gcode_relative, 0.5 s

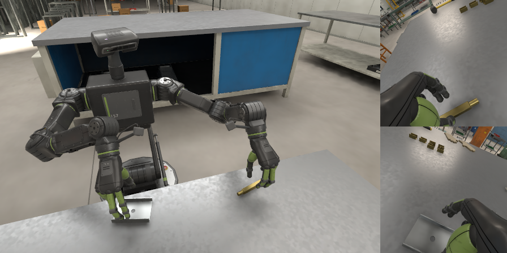R 616 -7 58, 8 24 -97, 96 -28 1, 94, tips 15 -7 124, 24 101 126, 6 101 125, -10 40 66, -21 39 60. L 648 397 48, 5 -17 -98, -97 -23 -1, 33, tips 15 -23 125, 23 -71 126, 6 -71 125, -10 -40 66, -21 -39 60. Camera 1063 60 591, -80 23 -56, 28 96 -1

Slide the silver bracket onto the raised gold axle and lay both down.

T1 G91 G1 X1.7 Y1.9 Z-16.3 A-0.1 B0.1 C0.5 S93.7
T2 G91 G1 X0.1 Y1.1 Z-23.9 A-0.3 B-0.6 C0.0 S32.5
